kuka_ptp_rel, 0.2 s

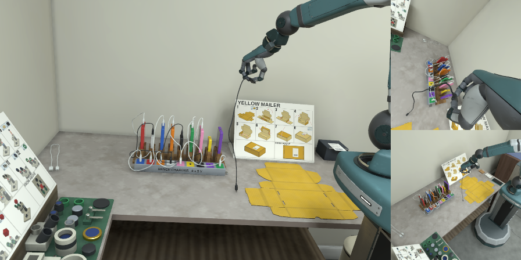R joints 56 2 113 32 -10, 340 -400 458, -11 -2 -99, 67 -74 -6, 4, tips 17 33 107, 18 59 109, 6 45 62. Torso joints 767. Base. Camera 659 735 707, -11 -92 -37, -99 8 10

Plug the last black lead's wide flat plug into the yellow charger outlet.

PTP_REL {A1 -1.76, A2 4.65, A3 1.35, A4 -5.91, A5 0.06}
GRIP(0.0)
SET_thumb({thumb_x 1.2, thumb_y 5.0, thumb_z -3.5})
SET_index({index_x 1.3, index_y -4.5, index_z -4.0})
